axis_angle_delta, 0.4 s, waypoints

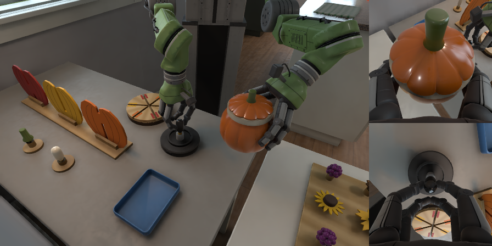R 411 -109 84, 0 0 -100, 63 -77 0, 19, tips 18 -17 146, 18 18 146, -18 6 142, -18 -5 142. L 510 90 172, 29 -63 -72, -90 -43 0, 122, tips 18 70 147, 18 -69 147, -18 -67 147, -18 68 147. Base. Camera 923 -36 528, -75 -7 -66, -9 100 0

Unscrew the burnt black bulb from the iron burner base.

right position: 0.0 -0.2 0.1; rotation: -0.01 0.02 1.00 3.8; gripper: 0.5; thumb: 0.0 0.8 -0.3; index: 0.1 -1.2 -0.4; middle: 0.0 0.1 0.1; ring: 0.0 -0.2 0.1
left position: 0.0 0.0 0.2; rotation: -0.62 -0.79 0.02 0.1; gripper: 10.8; thumb: -0.2 -1.9 0.4; index: 0.2 4.8 0.2; middle: 0.2 3.8 0.2; ring: 0.2 -4.5 0.2
base: 0.0 0.0 0.0
